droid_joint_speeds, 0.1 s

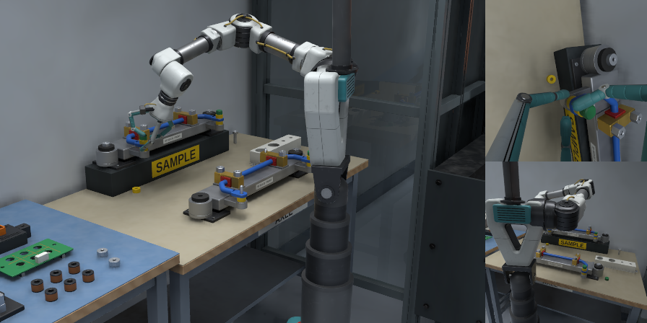R joints 111 21 -110 94 -105 73 -48, 639 -18 981, 50 -10 -86, 47 -80 37, 9, tips 0 0 200, 14 8 146, -14 8 146. Torso joints 344. Base. Camera -359 1882 1648, 31 -90 -32, -95 -32 0

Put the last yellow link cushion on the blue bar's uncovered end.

[-0.29, -0.10, -0.15, -0.11, -0.29, -0.19, 0.18, 0.95, 0.000, 0.000, 0.000, 0.000, 0.000, 0.000, 0.000, 0.000, 0.000, 0.000, 0.000, 0.000, 0.00]
